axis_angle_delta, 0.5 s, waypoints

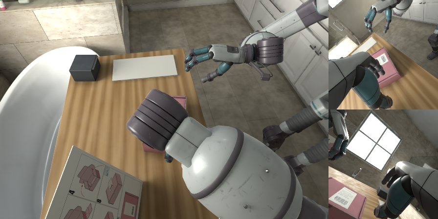R 610 -126 200, 65 -13 -74, 73 -15 67, 70, tips 21 13 154, 30 103 154, 6 103 155. L 755 142 194, 4 16 -99, 19 97 17, 70, tips 21 -13 154, 30 -103 155, 6 -103 155. Base. Camera 798 406 723, -7 -59 -81, -99 14 -2

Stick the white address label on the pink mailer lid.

right position: 0.1 -0.1 -0.1; rotation: 0.29 0.62 -0.73 0.1; gripper: 7.0; thumb: 0.0 0.0 0.0; index: 0.0 0.0 0.0; middle: 0.0 0.0 0.0
left position: 0.1 -0.2 -0.1; rotation: 0.79 0.61 -0.06 0.5; gripper: 7.0; thumb: 0.0 0.0 0.0; index: 0.0 0.0 0.0; middle: 0.0 0.0 0.0
base: 0.0 0.0 0.0
